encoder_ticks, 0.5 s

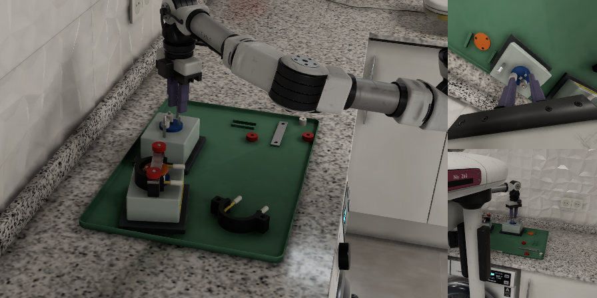R joints -40 102 88 75 79 95 85, 843 18 1032, 0 0 -100, -86 52 0, 27. Torso joints 664. Base. Camera 255 1425 1762, 28 -83 -48, -94 -34 5
1591,3206,3049,2906,2949,3126,3019,27,664,0,0,2048

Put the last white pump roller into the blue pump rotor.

1592,3227,3025,3127,2912,3105,2635,33,662,0,0,2048
